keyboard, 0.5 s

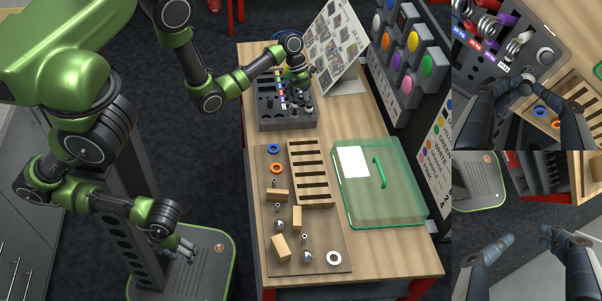R -195 1119 502, 34 94 -9, 91 -35 -24, 40, tips 0 -29 145, 12 28 146, -12 28 146. L 208 1092 1114, -4 100 6, 60 7 -79, 14, tips 0 16 145, 12 -15 147, -12 -15 146. Base. Camera 2077, -4 78 63, 100 6 0

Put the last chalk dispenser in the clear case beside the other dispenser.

L> f11 x14
